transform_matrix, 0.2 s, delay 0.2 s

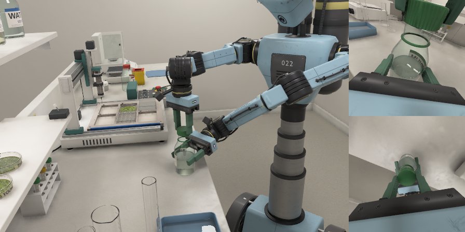R 592 -150 1018, 1 2 -100, -13 -99 -2, 45. L 605 -151 910, 95 -15 -26, -16 -99 -1, 69. Camera 1369 498 1459, -70 -62 -36, -65 76 -5
right matrix: 0.992 -0.129 0.007 0.592 -0.129 -0.992 0.016 -0.150 0.005 -0.016 -1.000 1.018; gripper: 0.045
left matrix: 0.251 -0.161 0.954 0.605 -0.051 -0.987 -0.153 -0.151 0.967 -0.010 -0.256 0.910; gripper: 0.069

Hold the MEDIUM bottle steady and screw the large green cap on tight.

right matrix: 0.992 -0.129 0.007 0.594 -0.129 -0.992 0.012 -0.150 0.005 -0.013 -1.000 1.017; gripper: 0.035
left matrix: 0.251 -0.160 0.955 0.605 -0.045 -0.987 -0.153 -0.151 0.967 -0.005 -0.255 0.911; gripper: 0.059
